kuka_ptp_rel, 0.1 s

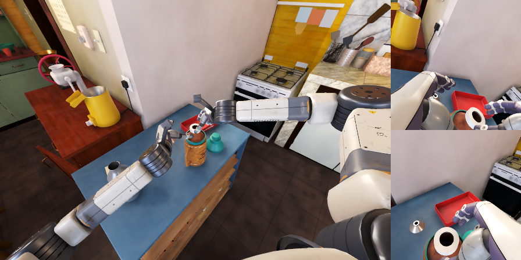R joints 93 58 -107 112 40 -55 119, 612 -232 1017, 28 41 -87, 83 -56 0, 66, tips 15 6 124, 24 86 125, 7 87 125, -10 40 66, -21 39 60. L joints 45 11 -65 104 -7 -63 129, 581 -138 1046, 40 -81 -42, -90 -44 0, 96, tips 15 12 123, 21 -105 125, 4 -107 126, -13 -107 122, -27 -102 104. Torso joints 752. Base. Head -21 43. Camera 127 -30 1470, 68 -26 -68, -36 -93 0

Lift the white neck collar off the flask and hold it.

R: PTP_REL {A1 -0.89, A2 -0.81, A3 0.07, A4 -0.72, A5 -0.84, A6 0.16, A7 0.67}
R: GRIP(54.3)
